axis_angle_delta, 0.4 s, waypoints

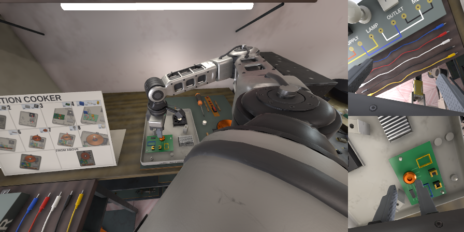R 327 -274 880, 0 0 -100, -53 85 0, 32. L 403 295 1081, 0 0 -100, 0 -100 0, 110. Base. Head -52 45. Camera 90 -64 1285, 44 -56 -71, -79 -62 0

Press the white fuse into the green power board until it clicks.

right position: 4.3 -3.4 1.4; rotation: 0.00 0.00 1.00 27.4; gripper: 3.9
left position: 0.0 0.0 0.0
base: 0.0 0.0 0.0
